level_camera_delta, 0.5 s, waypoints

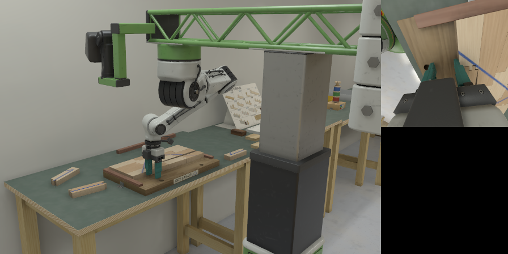R -156 629 1546, 0 100 -1, -74 0 68, 46. Base. Camera 677, 0 26 97, 100 -1 0

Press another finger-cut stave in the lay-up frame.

R528500499500500500501 B500500500
